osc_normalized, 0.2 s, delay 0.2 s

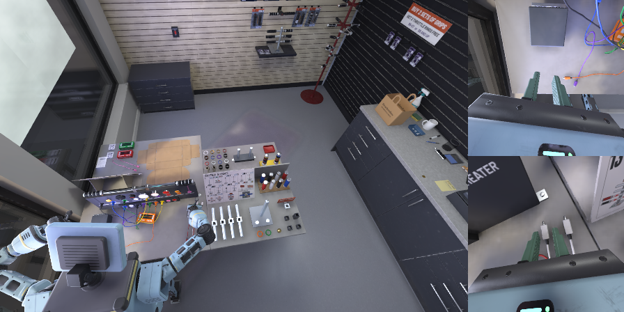R 574 -436 16, 60 -12 -79, -21 -98 -1, 26. L 411 318 247, 8 -2 -100, -19 -98 0, 26. Base. Camera -70 -601 1642, 56 -11 -82, -15 -99 3

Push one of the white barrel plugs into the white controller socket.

[0.000, 0.000, 0.016, -0.003, 0.011, -0.005, 1.00, 0.000, 0.000, 0.000, 0.000, 0.000, 0.000, 0.53, 0.000, 0.000, 0.000]
